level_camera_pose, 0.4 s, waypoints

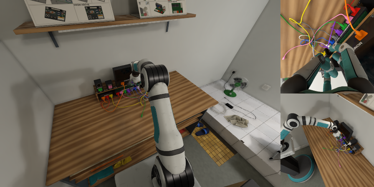R -47 637 819, -6 93 36, -1 -36 93, 35, tips 0 28 100, 21 -7 146, 14 20 147, -14 20 147, -21 -7 147. Base. Camera 835, 0 68 73, 100 0 0
R488659455494593536499464593035t500500500i500500500m500500500r500500500l500500500 B500500500

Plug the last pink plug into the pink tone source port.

R522669455511596526544472585035r501500500
